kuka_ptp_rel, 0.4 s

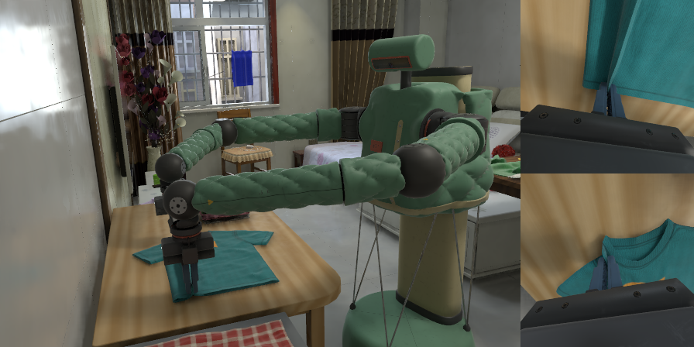R joints 90 32 -93 81 90 -87 -26, 916 -144 26, 0 -1 -100, -97 26 0, 5. L joints 92 27 -97 63 93 -85 -69, 1005 188 26, 0 0 -100, -97 26 0, 4. Torso joints 485. Camera 1297 999 493, -50 -83 -24, -85 53 -5

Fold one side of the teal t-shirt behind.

R: PTP_REL {A1 1.56, A2 0.06, A3 1.36, A4 0.10, A5 0.96, A6 -2.36, A7 0.01}
R: GRIP(6.0)
L: PTP_REL {A1 1.54, A2 0.32, A3 1.32, A4 0.36, A5 0.30, A6 -2.40, A7 0.04}
L: GRIP(2.0)
